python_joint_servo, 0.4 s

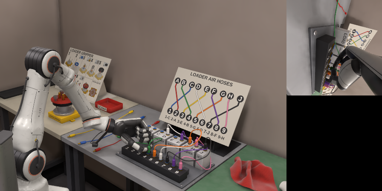R joints 18 14 133 -126 64 51, 461 -373 75, -35 -85 -39, 93 -36 -5, 0, tips 25 53 155, 26 79 157, 9 64 89, -14 62 79, -31 59 72. Torso joints 467. Base. Camera -938 -658 890, 91 21 -36, 23 -97 2
arm.servo_j([0.306, 0.252, 2.314, -2.201, 1.113, 0.897])
arm.gripper.move(0.000)
arm.move_thumb(0.025, 0.053, 0.155)
arm.move_index(0.026, 0.079, 0.157)
arm.move_middle(0.009, 0.064, 0.089)
arm.move_ring(-0.014, 0.062, 0.079)
arm.move_little(-0.031, 0.059, 0.072)
torso.move(0.467)
base.move(0.000, 0.000, 0.000)

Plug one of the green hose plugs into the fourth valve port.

arm.servo_j([0.307, 0.278, 2.322, -2.217, 1.118, 0.922])
arm.move_thumb(0.028, 0.078, 0.140)
arm.move_index(0.031, 0.054, 0.141)
arm.move_ring(-0.015, 0.062, 0.079)
